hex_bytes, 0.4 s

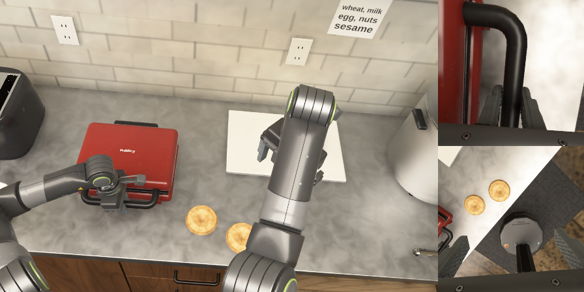R 184 672 411, 0 100 0, 67 0 -74, 110. L -201 1058 519, 18 98 3, -4 4 -100, 22. Camera 1137, 6 81 58, 100 -8 0

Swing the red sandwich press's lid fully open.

7F87FC7FB8008007FF00088B7425208F57FE826D9C
